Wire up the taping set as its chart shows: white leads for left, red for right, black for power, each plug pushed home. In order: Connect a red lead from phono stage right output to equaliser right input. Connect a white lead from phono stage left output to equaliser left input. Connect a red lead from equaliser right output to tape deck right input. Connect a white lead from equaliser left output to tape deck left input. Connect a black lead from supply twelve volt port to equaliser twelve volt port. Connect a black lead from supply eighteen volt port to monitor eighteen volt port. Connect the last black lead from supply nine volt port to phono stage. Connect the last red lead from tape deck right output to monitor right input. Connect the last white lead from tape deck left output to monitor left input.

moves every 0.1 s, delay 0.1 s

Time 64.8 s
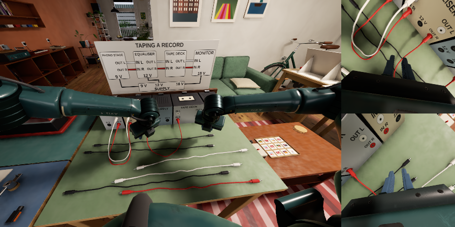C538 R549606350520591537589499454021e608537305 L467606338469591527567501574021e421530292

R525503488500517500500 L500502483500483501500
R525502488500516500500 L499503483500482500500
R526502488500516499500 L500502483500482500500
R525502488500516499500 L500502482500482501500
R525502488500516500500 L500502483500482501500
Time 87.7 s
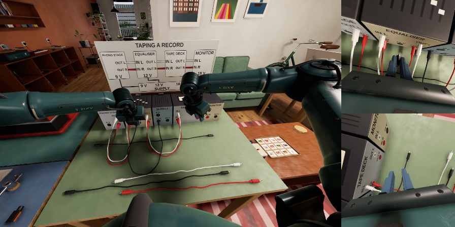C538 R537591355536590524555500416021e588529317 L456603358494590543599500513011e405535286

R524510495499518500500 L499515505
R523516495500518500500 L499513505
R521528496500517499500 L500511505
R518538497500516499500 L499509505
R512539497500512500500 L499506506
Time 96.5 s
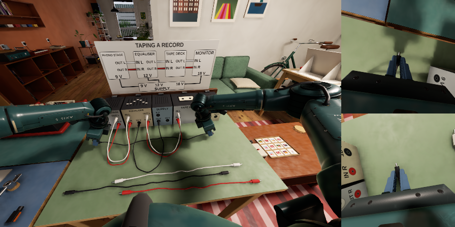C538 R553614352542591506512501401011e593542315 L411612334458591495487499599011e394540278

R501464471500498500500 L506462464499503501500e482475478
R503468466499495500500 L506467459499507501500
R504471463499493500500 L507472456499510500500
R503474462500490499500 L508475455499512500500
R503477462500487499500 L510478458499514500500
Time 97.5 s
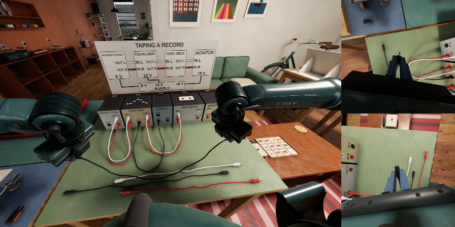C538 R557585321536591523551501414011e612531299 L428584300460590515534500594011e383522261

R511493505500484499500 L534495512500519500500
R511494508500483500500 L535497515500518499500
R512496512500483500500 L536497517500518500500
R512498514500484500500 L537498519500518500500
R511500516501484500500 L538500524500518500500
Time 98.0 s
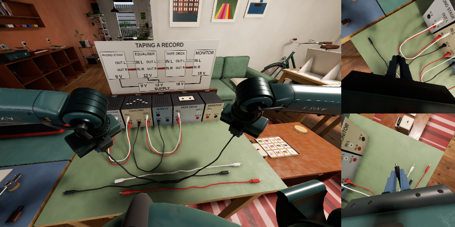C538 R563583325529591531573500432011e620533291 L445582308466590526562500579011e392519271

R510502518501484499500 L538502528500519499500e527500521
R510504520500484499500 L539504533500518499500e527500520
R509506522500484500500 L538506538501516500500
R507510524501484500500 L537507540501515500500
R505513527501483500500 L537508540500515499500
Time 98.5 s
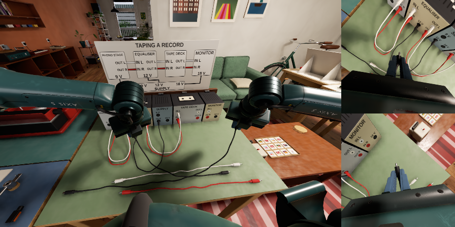C538 R568585336518591538590500457011e626538282 L466584326476590536584501555011e407520283

R504515530500483500500 L536508540500515499500
R504518532500484500500 L536507540501515500500
R503520533501484500500 L536508540501515500500
R503521533501484500500e495499508 L536510540501515499500
R502521534501484500500e494497511 L533517539501514499500
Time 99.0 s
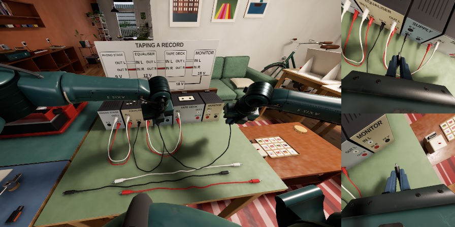C538 R571597355504591542600500490011e625540283 L488589350488590541597501526011e428528294

R502522535501484500500 L527525536501512500500
R501526535500486500500 L516536529501507500500
R500528534500489500500 L506544521500503499500
R498525528500494500500 L500541518
R497520521 L497531516
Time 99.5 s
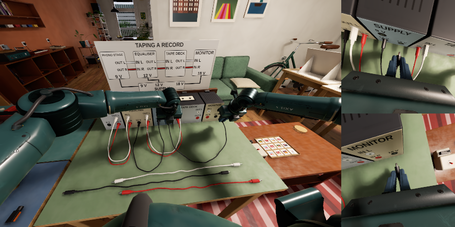C538 R572609372495591542599500512011e621540290 L496606364494590542599501514011e440539297

R497511511 L497517510501500500500
R498504503
hold
hold
R500500500
R500500501 L500500502
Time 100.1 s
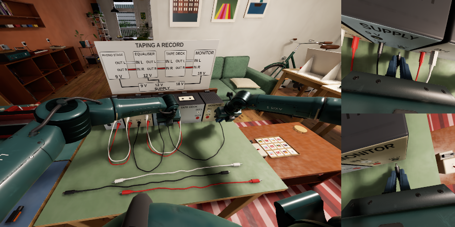C538 R571613376495590542599500513011e617541295 L495612368494590543599500514011e442545298

R500500503 L501500504
R499500504 L501500504
R499500504 L500499504
R500500504 L500499505
R500500505 L500500505
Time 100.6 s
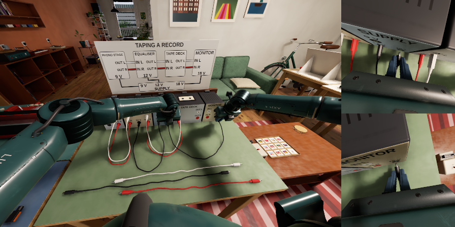C538 R570613377495591542599500513011e616541296 L495612369494590543599500514011e444545298

R499500506 L500501505
R499499506 L499500506
hold
hold
hold
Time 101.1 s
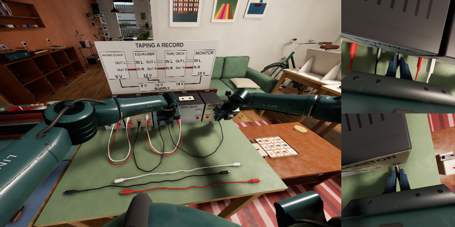C538 R570613379495591541599500513011e615541298 L495612372494590542599501514011e446546298

R500499504 L499500503
R500499505 L499500504
R500500507 L499500506
R499500508 L498500508
R499500510 L498500510
R499500512 L498501511
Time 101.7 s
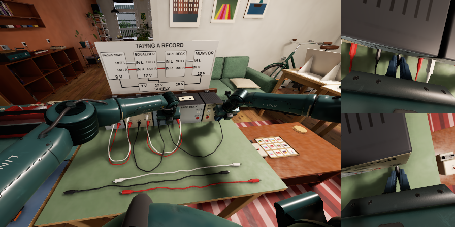C538 R570613380495591541599500513011e614541300 L495612373494591542599501514011e447547298

R499500513 L498501513
R499499512 L498501511501500500500
L498500511
R499500510503499501500 L498500510
R499500509 L498500508502500500500
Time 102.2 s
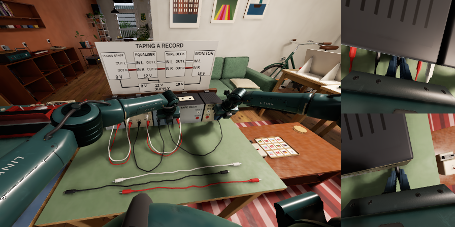C538 R570613382495592540599500513011e613541301 L495612374493591540599501514011e449548299

R499499507 L498500506
R499499506502500500500 L498500505
hold
hold
R499499504502500501510 L498500504501499500510
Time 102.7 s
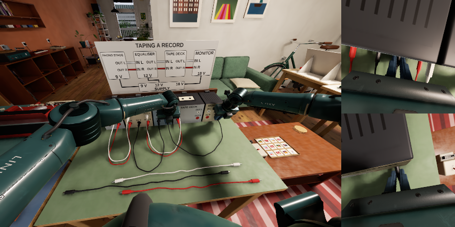C538 R570613381495592540599500513011e614541300 L495612373494591541599501514011e448547298

R500497501 L498498501
R500488495 L498486496
R501479486 L501472490
R501476475501503500500 L500460484
R499480465500507500500 L496457479500499501500
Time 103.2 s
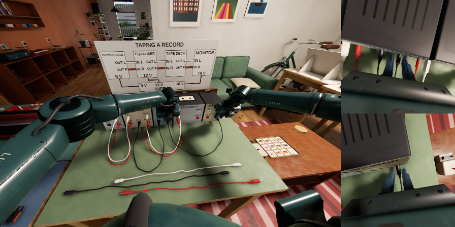C538 R570608378494591541599500513021e617540296 L495606371493591541599500515021e445543298

R495490460500511500500 L484465472500495501500
R493499461500515500500 L471478466500490500500
R492504466499517500500 L462490464500487500500
R493504470499517500500 L458498464499486500500
R494504473500517500500 L458504464499484500500
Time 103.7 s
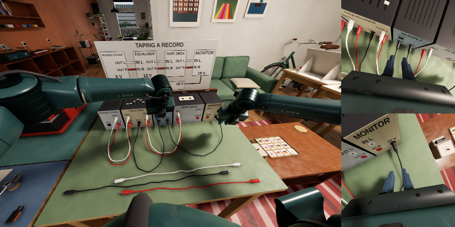C538 R568604359504591542600500490021e623541287 L484590355488590541596501527021e427529294

R495504475500517500500 L458506465499482500500
R494503476499516500500e496496506 L461507467499481501500
R494502477499516500500 L464508469499481501500
R495502478500517500500 L465508470500481501500
R495503478500517500500 L466508470500481500500
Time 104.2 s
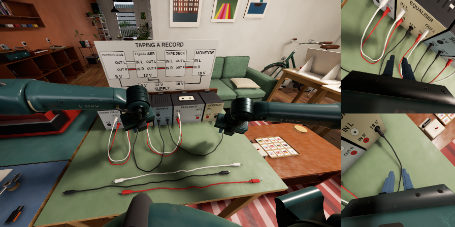C538 R565605343518590539590500457021e621540290 L461593334474590534581500559021e407527285

R495503478499517500500 L467508471499481500500
R495502478499517500500 L467508471499481501500
R495502478500517500500 L467508471500481501500
R495502478500517500500 L468508471500481500500
R495503477499517500500 L468508471499481500500
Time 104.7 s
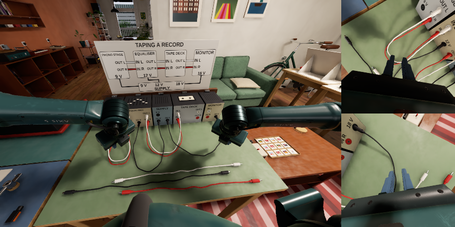C538 R562606332529590532574500433021e617540295 L445597320465590525557500582021e397528279

R495503478499517500500 L468508471499482500500e480501481
R495502478500517500500 L468508471500482501500
R495503477500517500500 L468507471500481501500
R494504477499516500500 L469508470500481500500
R495504477499516499500 L469510471500482500500
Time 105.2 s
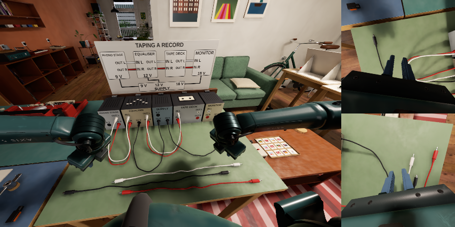C538 R559608318538590520546500411021e611541302 L426602302458590509521500598021e383531264

R496505476500517499500 L470513472500482501500
R496506475500517500500 L472516473500482501500
R497510475500516500500 L477520477499484500500
R499512478500514500500e495505505 L482521483500487500500
R500508487499508500500 L490514491500492500500
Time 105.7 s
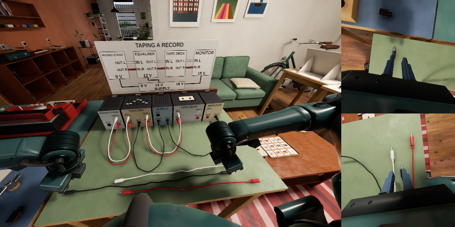C538 R557612305544590508517501401021e606545307 L411611287457590495489500599021e374538251

hold
hold
R500500500
R500502500500500501500 L500501500
R497510504500500502500 L501510500500501500500
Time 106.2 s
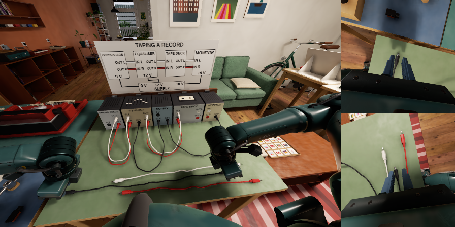C538 R557613303544590505512500401021e606545307 L410613286458590493484500599021e374538250

R494518507500499502500 L501518500500502499500
R495519505 L501518500e502504505
R498514502 L500514500
R500508501 L500507500
hold
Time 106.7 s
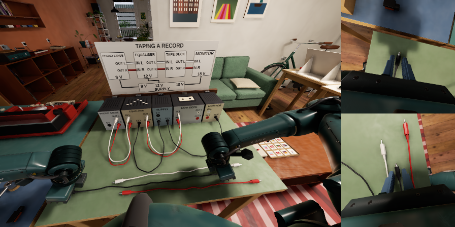C538 R556622305542591506513500401021e604549308 L410621286458591494486500599020e375541253

R500501500500500501479 L500502500500500500479
hold
hold
hold
hold
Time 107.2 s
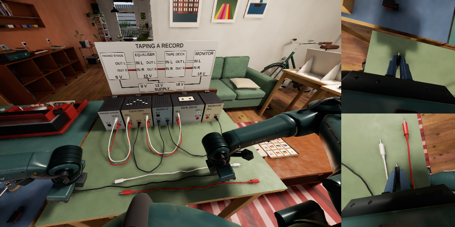C538 R556622305541591505513500401011e604549308 L410621286458590495486499599011e375541253

hold
R493486506500498500500 L504487505499502500500
R486472511501495500500 L507473512499505500500
R480469513500490500500 L506469517500510500500
R477472514500484499500 L504472517500515500500
R476475515501482499500 L501476517500518500500
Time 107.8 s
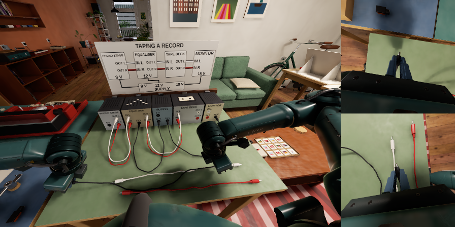C538 R549611309540591510524500403011e601545311 L412611291457590499498500600011e376537254

R477478515501481500500e482481510 L501478516500518500500
R478479514500481500500e482475508 L501479516500518500500e499488494
R478480514500482500500e483478506 L501480515500518500500
R477480514500482500500 L501482515500518500500
R477481513500481500500 L501483516500518500500
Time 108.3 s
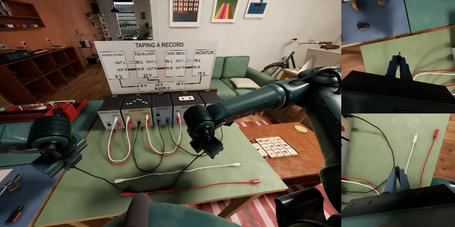C538 R536598317535591524557500418011e590533316 L413598300460590513532501595011e375530251

R477482515501481500500 L501484518501518500500
R476484516501481500500 L501487519501518500500
R474486518501481500500 L501490521500518500500
R473489520501482500500 L502493522500518500500
R472492522500482500500 L502497524500518500500
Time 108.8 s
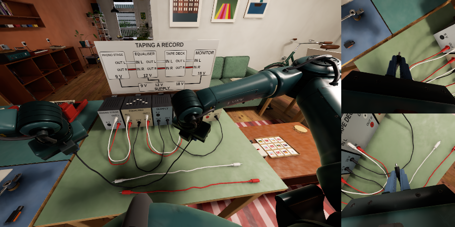C538 R521588327523590536584500446011e582527318 L413591312467590528565500576011e375528249

R471495524500481501500 L502501527500518500500
R469499527501481501500 L502506530500518500500e504501509
R468502529501481500500 L503511533500518500500e505502512
R467504530501481500500 L503515535501518500500e506505514
R467504531501482500500 L502516536501518499500e506507514
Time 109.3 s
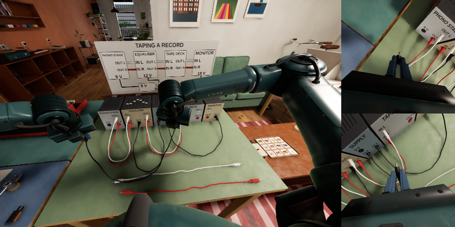C538 R505588340511590542597500476011e575527321 L414594327477590536585501552011e376529253

R467505531500482500500e483510505 L502517537500519499500e507507516
R467508531500481501500 L502518537500518500500
R470516532501483501500 L503521539500517500500
R475523532501487501500 L502524539501516500500
R484527528500493500500 L500526532501511500500
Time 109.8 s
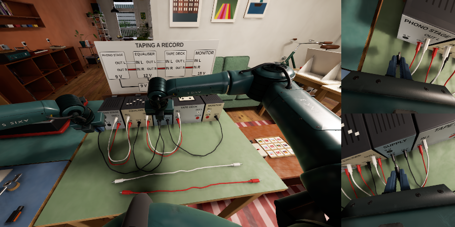C538 R487594357496590543600500508011e565533323 L415604348490591541598501521011e381533263

R494525523501497500500 L499525523
R499516513 L499515512
L500505503500500500500
hold
hold
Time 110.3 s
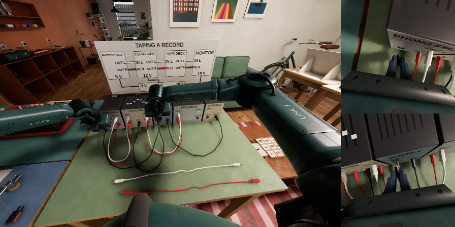C538 R484602365494590543599500513011e560539324 L414612357493590543599501514011e386539270

hold
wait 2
L500500501
R500500502 L500500502
R499501503 L500499503
R499501503499501500500 L500499504
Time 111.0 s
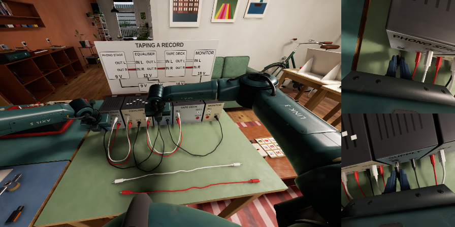C538 R484602366494590543599500513011e560539324 L414612357493590542599501514011e386539270

R499500503 L500500505
R499500504500500500500 L500500505
R499500505 L499499505
R500500505 L499500505
R500499505 L500500505
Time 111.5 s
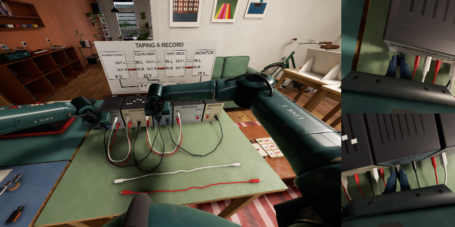C538 R484602368495590542599500513011e558540324 L414612360493590542599501514011e388540272

hold
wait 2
R500500504 L499500503
R500500505 L499500504
R500500506 L499500506
R499500508 L499500508
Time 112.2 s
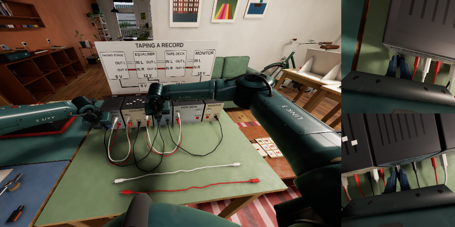C538 R484602369495591542599500513011e558540325 L414612360493591542599501514011e388540273

R499500510 L498500509
R499500512 L498500511
R499500513 L498500513
R499500512 L498500512501500500500
L498500511
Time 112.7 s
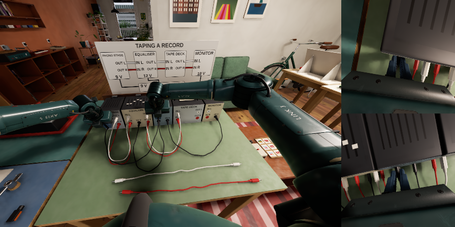C538 R483602371495591541599500513011e556540325 L414612363493591540599501514011e390541275

R500500510 L499500509
R500500509502501501500 L499500507502500500500
R501500507 L499500506
R501500506 L499500505
R501500506502500500500
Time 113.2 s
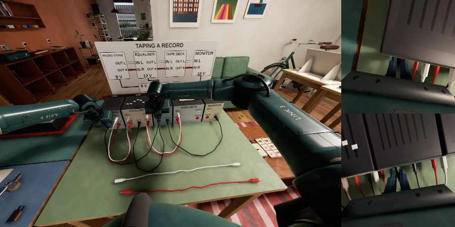C538 R484602370495591540599500512011e557540325 L414612362494592540599501514011e390541275

L499500505501500500500
hold
hold
R501500504501501500510 L499500503501500500510
R502498501 L500498500
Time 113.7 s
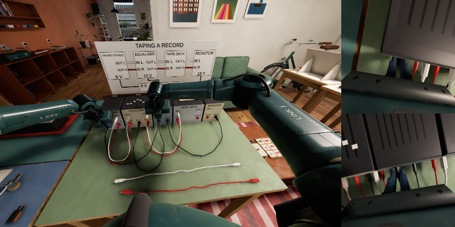C538 R484602370495591540599500513011e557540325 L414612362494592540599500514011e390541275

R502489496 L501488494
R503480489501500500500 L502474489
R509474481501502500500 L502461485
R518476475500504500500 L504457480500498500500
R529485476500508500500 L510465473500492501500
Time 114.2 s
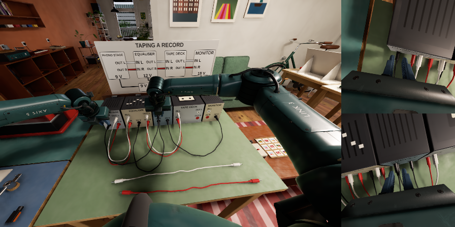C538 R486595366496591542599500510021e561535324 L414602358494591541599500514021e386535270

R539494481500512499500 L515477467500487501500
R543500484499515499500 L517490468500484500500
R541501485499516500500 L516500471500482500500e502489499
R538502487500516500500 L514505474499481500500e505492504
R535503488500517499500 L513504477500482500500
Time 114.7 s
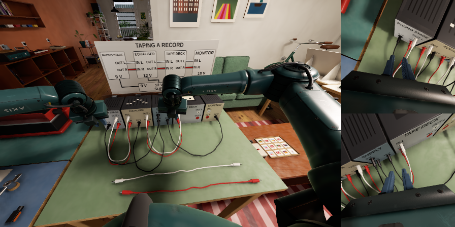C538 R506591355505591542599500488021e577532321 L422591342484591539593500537021e384527264

R533503489499517499500 L512505478500482500500
R531503489499516499500 L512506479500482501500
R531503489500516500500 L512506480499482501500
R530503489500516500500 L511506480499482500500
R529503489500516499500 L511506480500482500500
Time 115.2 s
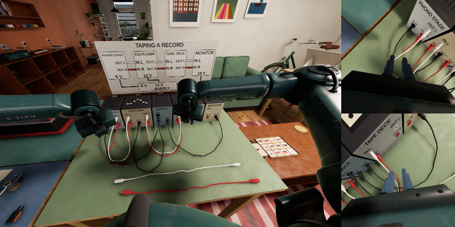C538 R524592349518591539591500458021e588533317 L429594330471591531575501567021e388526269

R529503489500516499500 L511506480500482500500
R529502489500516500500 L511506480500482500500
R529502489499516500500 L511506480500482500500
R529503489499516500500 L511506480500482500500
R529503489500516499500e518499488 L512505480500481500500
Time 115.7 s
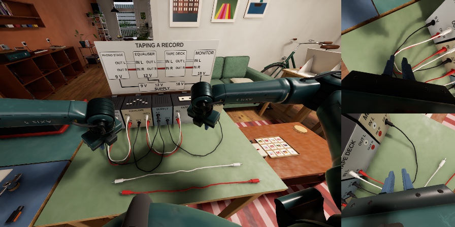C538 R542593342530590530572500430021e600535311 L436597318462591518544501590021e394527276

R529503488500516499500 L512505480500482501500
R529504489500516500500 L512506480500482501500e511501510
R528508489500516500500 L512507480500482500500e511502509
R527511489500516500500 L512507480500482500500
R525519489500516499500 L511508480500482500500
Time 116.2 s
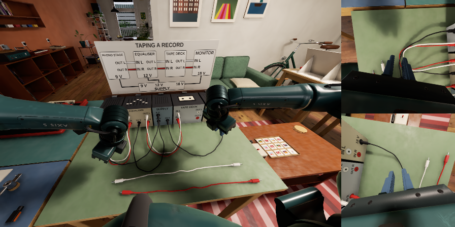C538 R558596336538590520547500412021e609536303 L443601307457590504511500599021e400529281

R523527490500515499500 L511510481500482500500
R517528493500511500500 L511514482500482500500
R511524495500508500500 L509515485500484500500
R505515497 L505510491500490500500
L502504497
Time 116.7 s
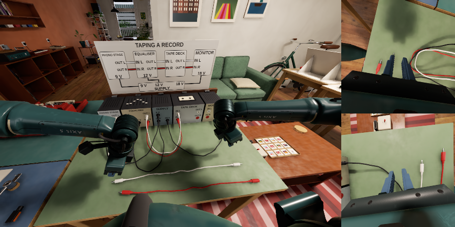C538 R568609332542590512527500404021e613542300 L449607298458590491479500598021e403534285

hold
hold
B499500499
B492503489
B480508472
B469514456
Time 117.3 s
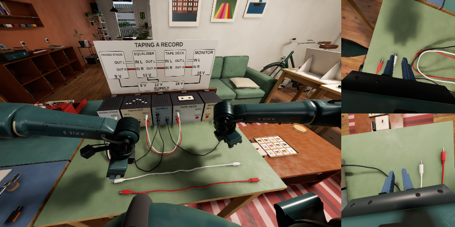C539 R568610332542590511527499404021e613542300 L449608297458590490478500598021e404534284

B464517447
B465517448
B472513459
B484507477
hold
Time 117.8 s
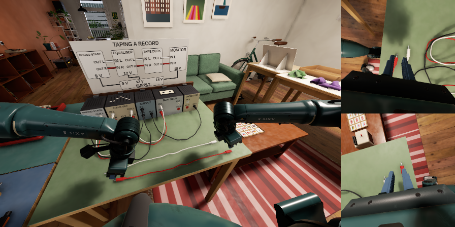C538 R568610332542590512527500404021e613542301 L449607298458590491478500598021e403534285

hold
hold
hold
hold
hold
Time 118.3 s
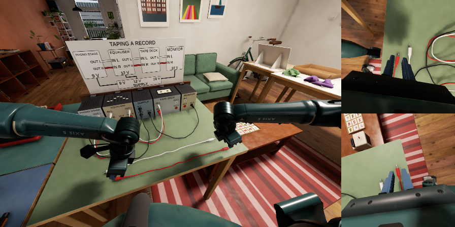C538 R568610332542590512527500404021e613542300 L449608297458590491478500598021e403534285

R500507501500500501500 L501512501
R499513502500500502500 L501522501500500499500
R500511502 L501516501
R500504500 L500505501
hold
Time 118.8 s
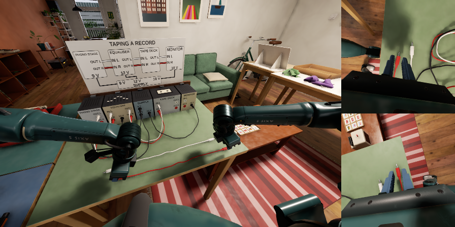C538 R568613333541591512527500404021e613543300 L449614298459591490478500598021e404538285

hold
R498509501500499500500 L501509500
R497518502499498500500 L501518501500501500500
R498518501 L500518501
R500513500 L500512500
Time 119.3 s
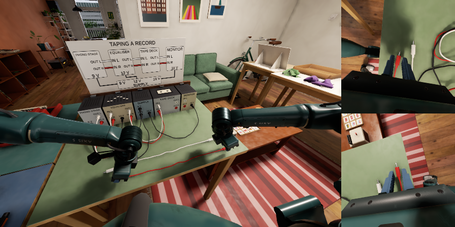C538 R567619333541591512529499404021e611545302 L450619298459591491479500598021e405541286

R500507500 L500506500
L500502500
hold
R500500500500500500479 L500502500500501499479
hold
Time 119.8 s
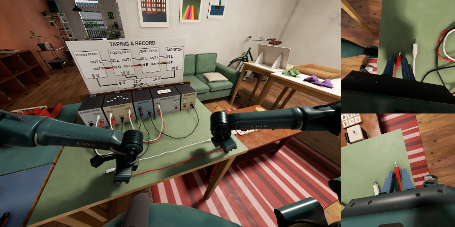C538 R567621333541591512529499404019e611546302 L449621299458591492479499598017e405542287

hold
hold
hold
hold
R494486501500499500500 L504488502
R488471504500496500500 L507473506499503500500
